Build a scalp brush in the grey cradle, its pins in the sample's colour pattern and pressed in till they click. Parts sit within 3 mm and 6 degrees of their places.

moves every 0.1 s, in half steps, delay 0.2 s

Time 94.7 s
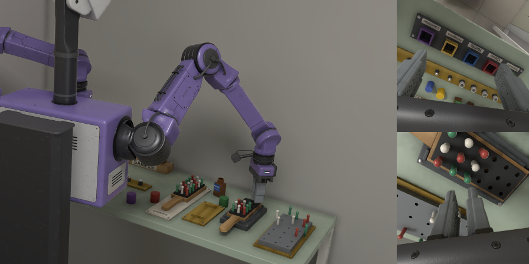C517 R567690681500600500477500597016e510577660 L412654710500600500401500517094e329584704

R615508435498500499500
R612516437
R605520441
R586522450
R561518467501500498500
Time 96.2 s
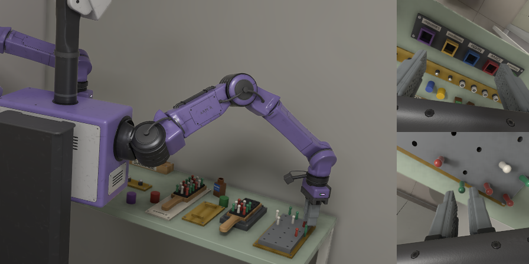C517 R604695659500600500477500597019e535593650 L412654710500600500401500517094e329584705

hold
R500502500
hold
R500498500500500500481
hold
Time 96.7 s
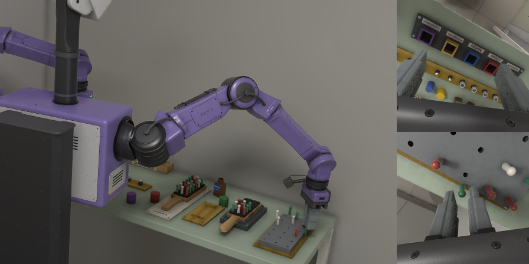C517 R604698659500600500477500597019e536595650 L412654710500600500402500517094e329584705

hold
hold
R498490499
R498474499
R498446501
R495416505
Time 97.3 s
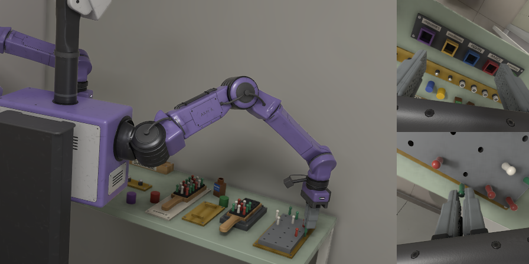C517 R604698659500600500477500597008e536595650 L412654710500600500401500517094e329584705

R472414519
R440436540e440444523
R409468561e428450539
R394488573
R386498577
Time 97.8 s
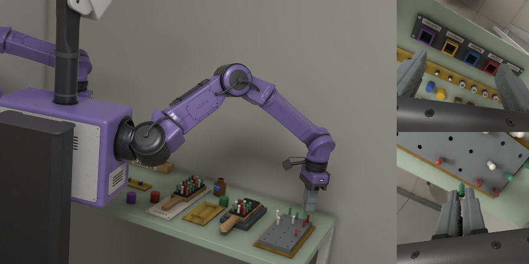C517 R600683662501600500477500597008e529585650 L412653710500600500402500517094e329584705

R387500575
R387500575
R387500575
R389502574
R396506570e428490528
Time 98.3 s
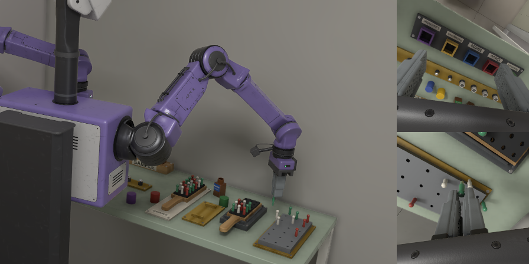C517 R576682679501600500477501597008e512577659 L412654710500600500401500517094e329584705

R417516554e448500525
R449530534e475510522
R477532515
hold
R500508500
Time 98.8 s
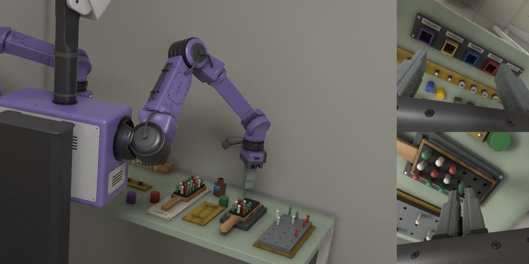C517 R556684692501600499477501597008e498575665 L412654710500600500402500517094e329584705

hold
hold
hold
R500508500
R502516501
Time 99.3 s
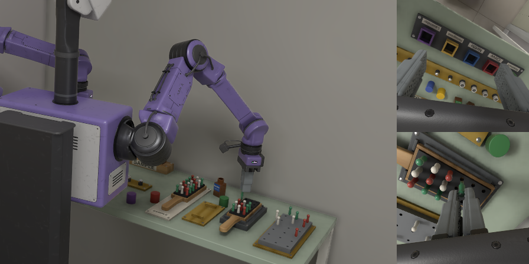C517 R556687693500600500477500597008e499576666 L412654710500600500402500517094e329584704

R500522500
R500522500
R500524500
R500526500
R500526500
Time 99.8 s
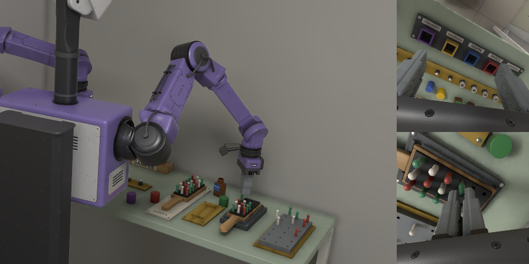C517 R556690693500600500477500597008e500577667 L412654710500600500402500517094e329584705

R500524500
R500520500
R500516500
hold
hold
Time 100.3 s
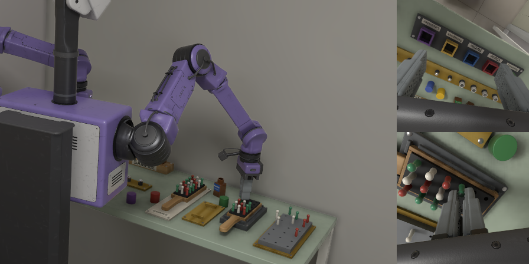C517 R556694693501600500477500597008e502579668 L412653710500600500402500517094e329584705

hold
R500506500
R498502499500500500510
R498502499500500500507
R500500500
hold
R500494500
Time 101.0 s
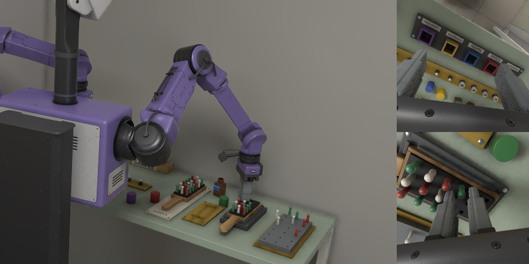C517 R556695693500600500477500597016e502580668 L412654710500600500401500517094e329584705

R501484498
R508472494
R532472471
R561478448500500500503
R586492428
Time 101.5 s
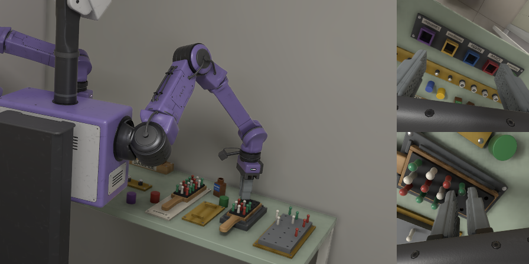C517 R556692693500600500477500597015e501578667 L412654710500600500401500517094e329584704

R596504418e568514471
R598514419e572522472
R592522421e571528474
R572522439
R551518456
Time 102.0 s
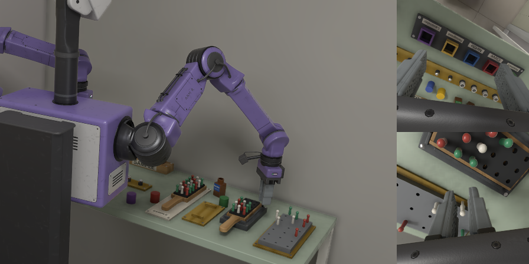C517 R573691678500600500477500597018e513579661 L412654710500600500402500517094e329584704

R527510476
hold
hold
R500500500
hold
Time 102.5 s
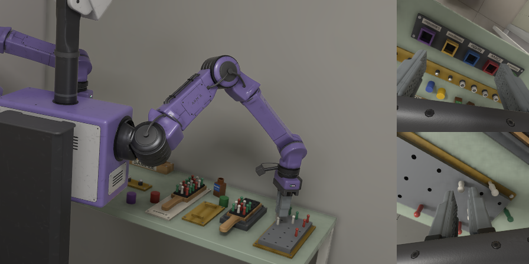C517 R583694669500600500477500597018e522583657 L412654710500600500402500517094e329584705

R500502500
R500508500
R500514500
R500518500
R500518500
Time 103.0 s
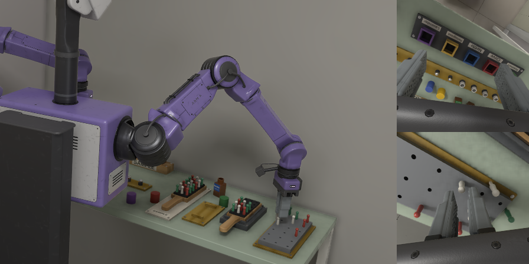C517 R583695669500600500477500597018e522583657 L412654710500600500401500517094e329584705

R500514500
hold
hold
R500500500
R500500500500500500481
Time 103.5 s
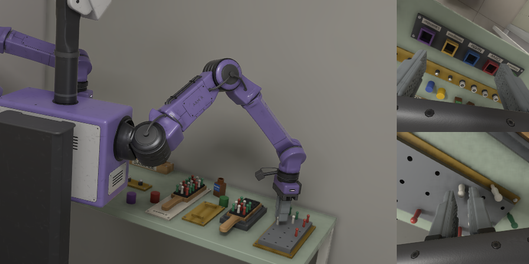C517 R584698669500600500477500597018e523585658 L412654710500600500402500517094e329584705

hold
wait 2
R500492500
R500476500
R500450500
R498420501
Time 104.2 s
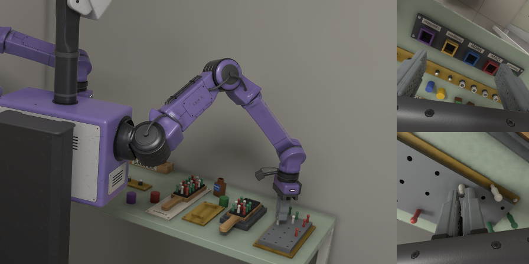C517 R584698669500600500477500597009e523585658 L412654710500600500401500517094e329584705

R479414517
R449434542
R425462565
R410486580e429484535
R407500583e432492536
